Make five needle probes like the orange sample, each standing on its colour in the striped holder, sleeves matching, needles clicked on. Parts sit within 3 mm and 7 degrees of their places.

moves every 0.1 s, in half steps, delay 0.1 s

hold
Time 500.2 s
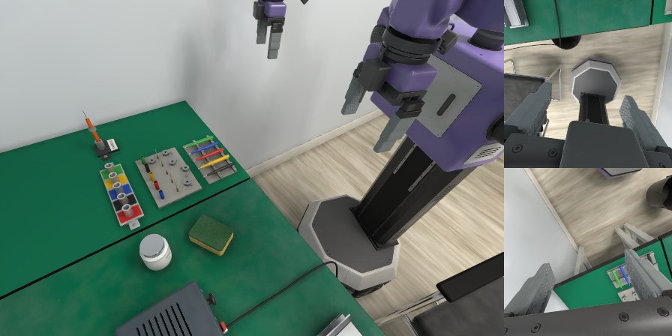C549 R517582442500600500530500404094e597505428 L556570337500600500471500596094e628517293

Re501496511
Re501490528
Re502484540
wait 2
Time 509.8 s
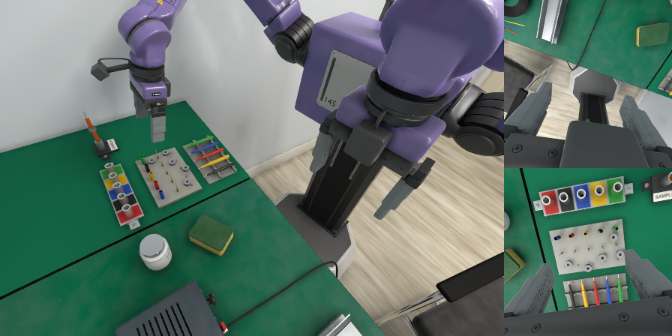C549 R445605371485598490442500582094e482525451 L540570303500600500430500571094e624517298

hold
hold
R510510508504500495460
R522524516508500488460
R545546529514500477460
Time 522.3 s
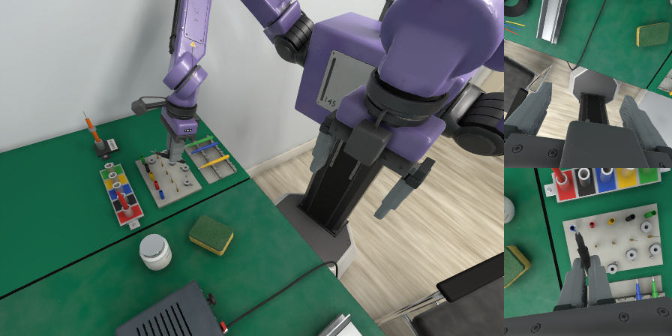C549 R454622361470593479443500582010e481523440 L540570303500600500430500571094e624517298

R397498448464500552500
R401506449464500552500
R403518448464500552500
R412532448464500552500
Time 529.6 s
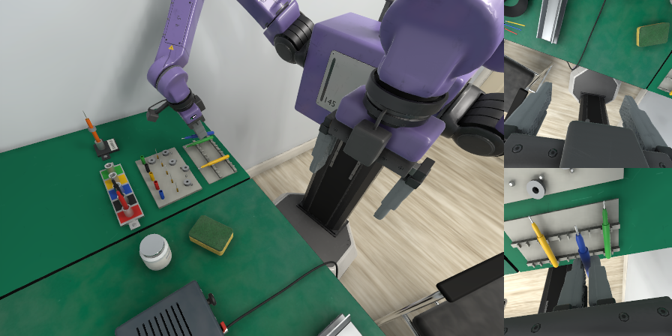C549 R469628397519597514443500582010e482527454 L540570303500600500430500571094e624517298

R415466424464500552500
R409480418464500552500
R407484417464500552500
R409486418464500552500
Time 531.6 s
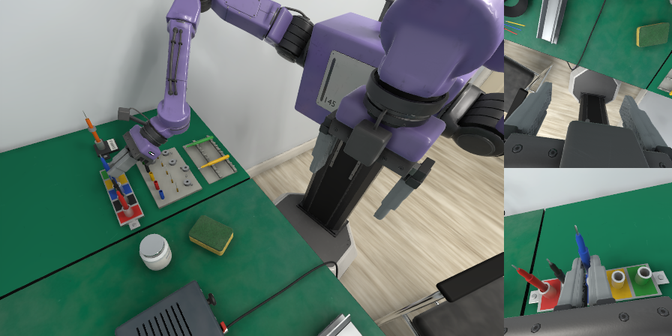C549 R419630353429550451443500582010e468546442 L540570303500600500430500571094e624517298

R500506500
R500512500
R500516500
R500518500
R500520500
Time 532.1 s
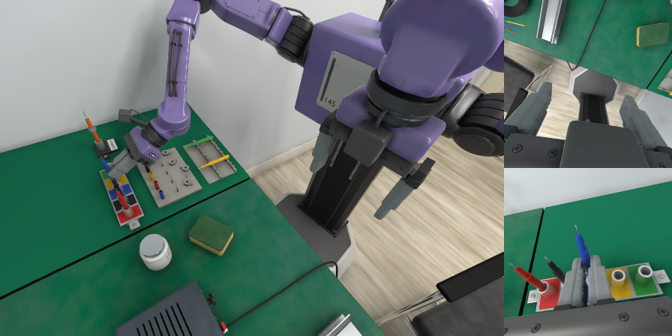C549 R419631353429550451443500582010e468547442 L540570303500600500430500571094e624517298

R500522500
R500524500
R500528500
R500528500
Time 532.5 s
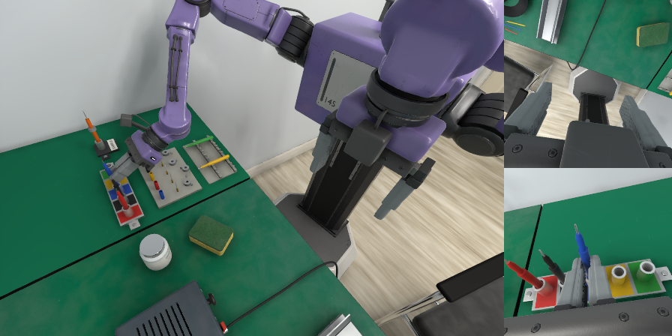C549 R419635353429550451443500582010e467550440 L540570303500600500430500571094e624517298

R500524500
R500516500
hold
hold
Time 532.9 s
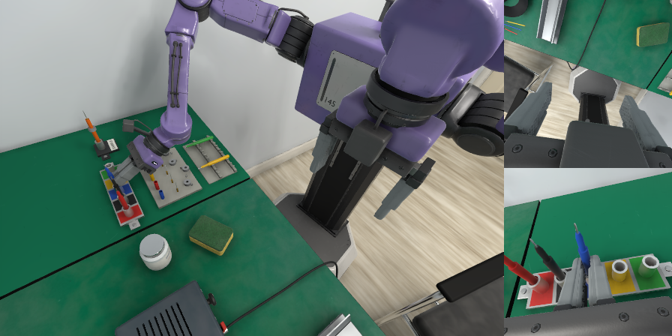C549 R419639353429550451443500582010e466552439 L540570303500600500430500571094e624517298

hold
hold
R499502502500500500514
hold
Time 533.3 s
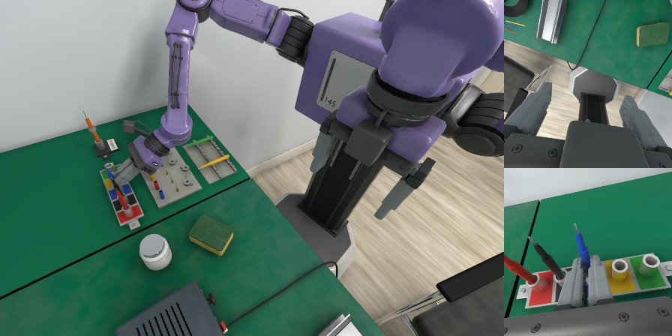C549 R419639353429550450443500582024e466552439 L540570303500600500430500571094e624517298

hold
hold
R508496502503500497500
R516492509508500490500
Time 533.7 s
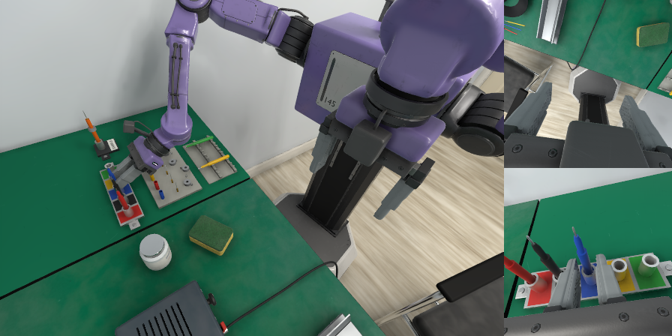C549 R419639354429550451443500582024e466552439 L540570303500600500430500571094e624517298

R533482521516500478500
R555470537526500464500e534410511
R578466546534500454500
R591468551538500447500
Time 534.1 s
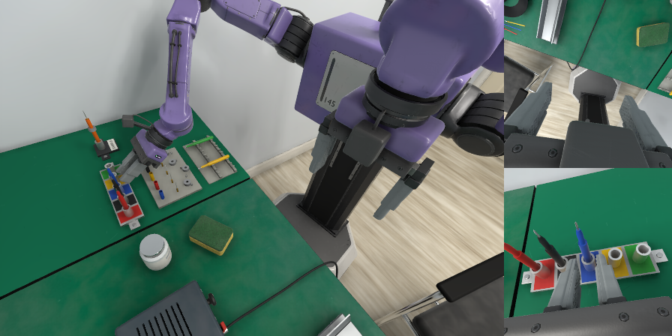C549 R427636358439566457443499582024e470541441 L540570303500600500430500571094e624517298

R595476552539502445500e564388479
R597482550539502443500e555416486
R602490550539502443500
R609500552541500440500
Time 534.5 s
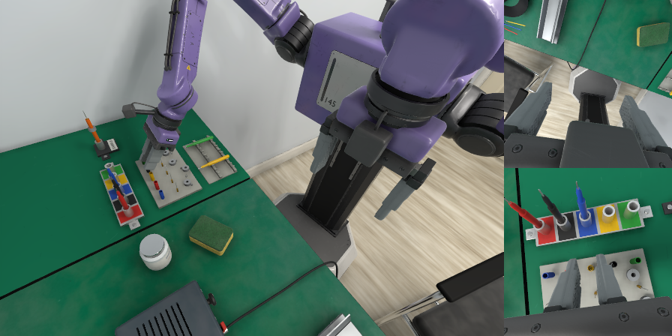C549 R440632366458587473443499582024e478528439 L540570303500600500429500571094e624517298

R617506553541498438500
R621510554543498434500
R620512552543498434500
R619518553542500436500
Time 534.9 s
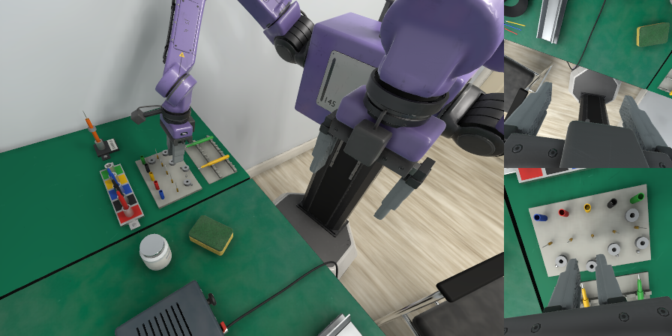C549 R460634375495600497443499582024e479526441 L540570303500600500430500571094e624517298

R616524552541500438500
R604534549541500440500
R588540541539500443500
R565540532532500454500
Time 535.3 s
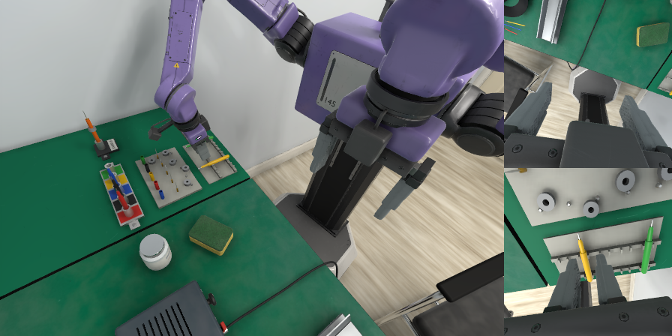C549 R477639383527594520443500582024e474532435 L540570303500600500430500571094e624517298

R546532521523500468500
R527518513513500481500
hold
hold
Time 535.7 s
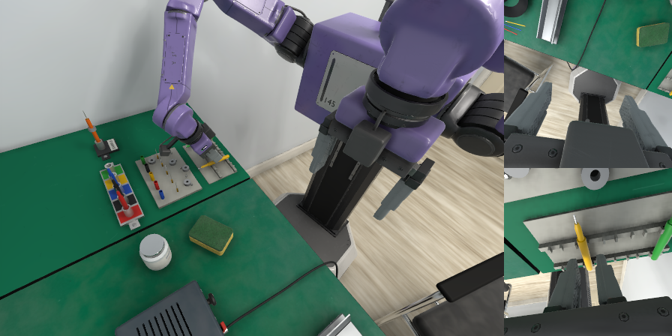C549 R483643386541587529442500582024e472537430 L540570303500600500430500571094e624517298

hold
hold
R501508498
R501516498
R501524498
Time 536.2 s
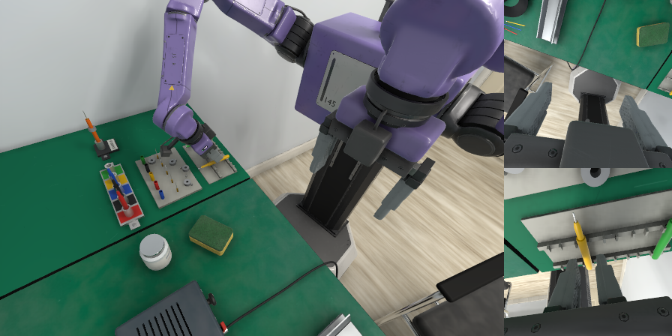C549 R484643386541586529443500582024e472538430 L540570303500600500430500571094e624517298

R500526500
R500520500
R500512500499500502484
hold
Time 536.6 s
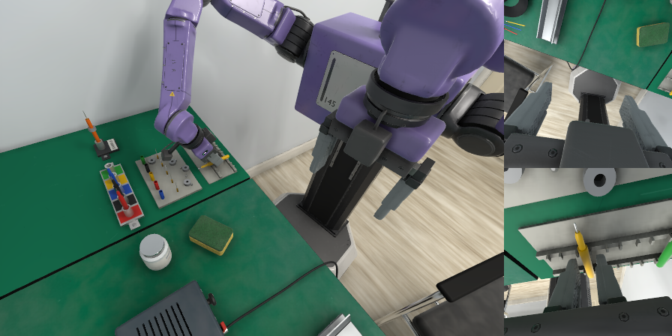C549 R484647386541586529443500582023e471540428 L540570303500600500430500571094e624517298

hold
hold
R500500500500500500497e503494497
R500490500e504490501
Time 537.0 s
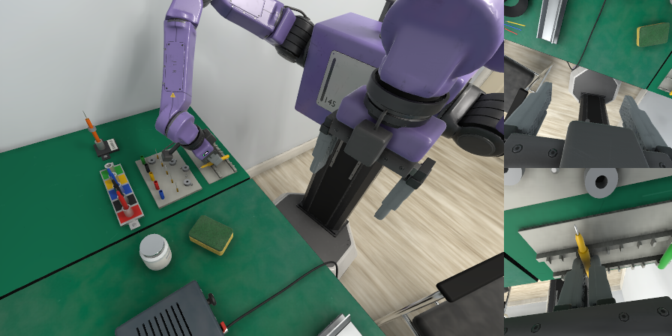C549 R484647386541587529443500582010e471540428 L540570303500600500430500571094e624517298

R500474500499500502500e508480509
R496446499493500508500e519458533
R490422497485500520500
R475402492476500534500
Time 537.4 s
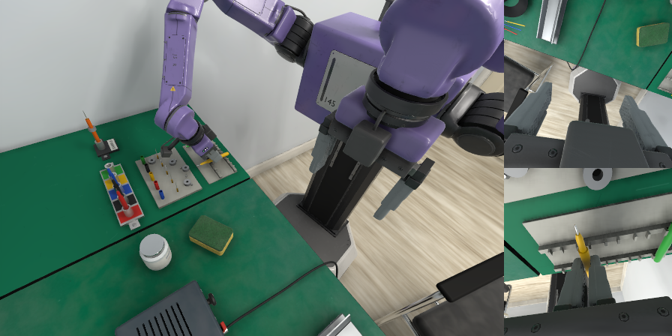C549 R483641386537589526443500582010e473534432 L540570303500600500430500571094e624517298

R458398486469500545500
R429416479465500550500
R404442471464500552500
R387466465465500550500
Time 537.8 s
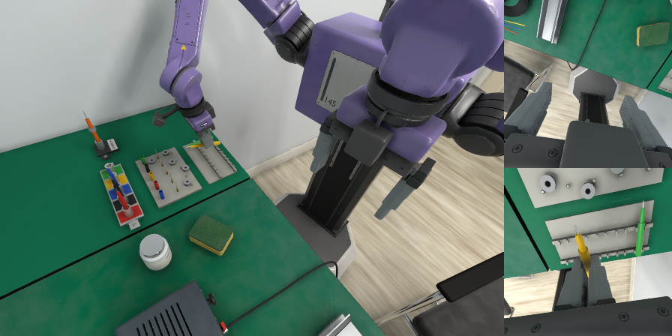C549 R473626383512599508443500582010e481525446 L540570303500600500430500571094e624517298

R381480464467500550500
R379486465467500550500e513490517
R381488465466500552500e512488508
R380490467464500552500
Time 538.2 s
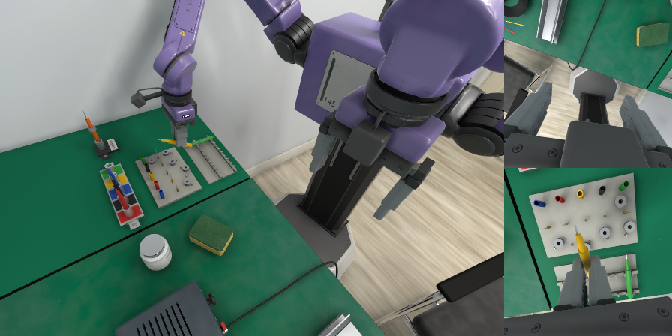C549 R454623377484598489443500582010e483523450 L540570303500600500430500571094e624517298

R382490468464500553500
R382494468464500552500
R387496467464500552500
R393506465465498550500
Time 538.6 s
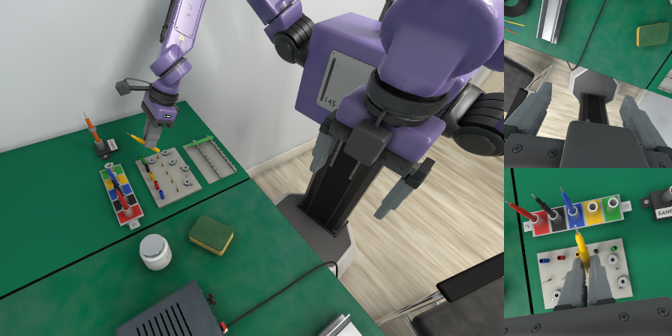C549 R435622372457585471443500582010e483523449 L540570303500600500430500571094e624517298

R399516461465498550500
R407532457465498550500
R415540458466500548500
R433540468470502541500
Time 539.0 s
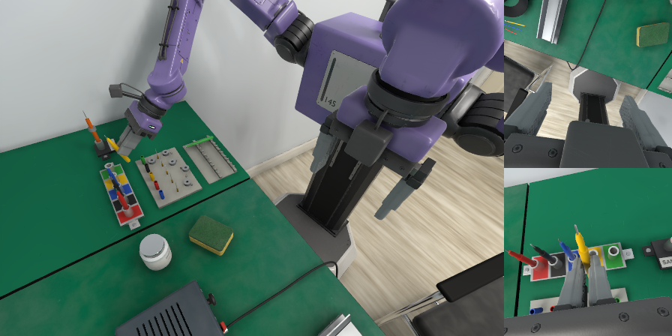C549 R421625366439567457442500582010e476533451 L540570303500600500429500571094e624517298

R452530478477502531500
R475518488
hold
R496504499
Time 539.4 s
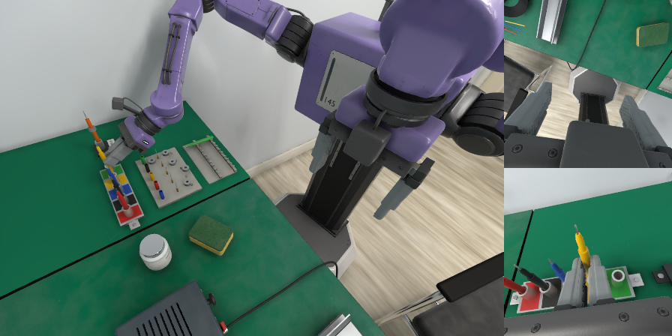C549 R413629362429551451443500582010e469550453 L540570303500600500430500571094e624517298

R498502499499500502500
R497502501499500502500
hold
hold
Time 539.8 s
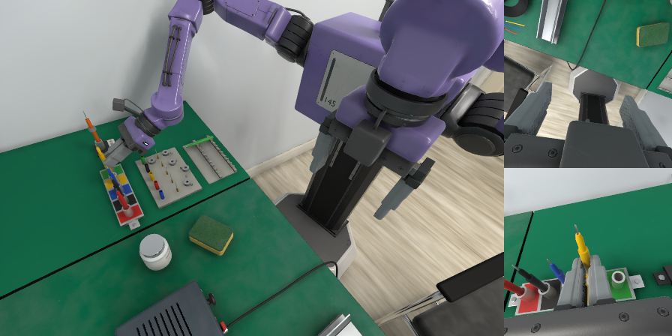C549 R413630362429550451443500582010e469551453 L540570303500600500430500571094e624517298

hold
R502506501
R502512501
R500516500
R500518500
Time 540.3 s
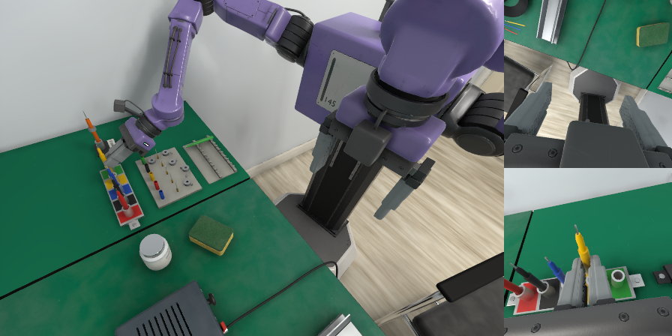C549 R413631362429550451443500582010e469551453 L540570303500600500430500571094e624517298

R500520500
R500522500
R500524500
R500528500
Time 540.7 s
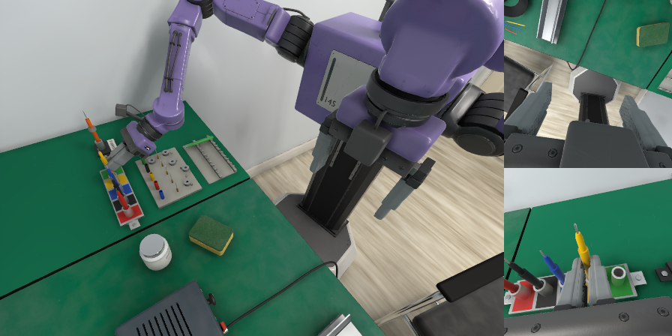C549 R413635362429550451443500582010e468553452 L540570303500600500430500571094e624517298

R500528500
R500524500
R500518500
hold
